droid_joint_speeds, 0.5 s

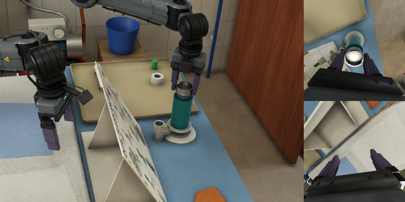R joints 15 -1 -35 91 58 -103 136, 463 -61 240, 6 13 -99, 37 -92 -10, 94. L joints 26 10 19 62 -46 -90 -48, 545 388 181, 0 0 -100, 95 31 0, 55. Torso joints 686. Base. Camera 1155 -758 1030, -44 69 -58, 81 58 8

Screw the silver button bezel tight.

[0.00, 0.00, 0.00, 0.00, 0.00, 0.00, 0.00, 0.00, -0.04, -0.04, 0.00, 0.08, 0.29, -0.03, 0.35, 0.29, 0.000, 0.000, 0.000, 0.000]
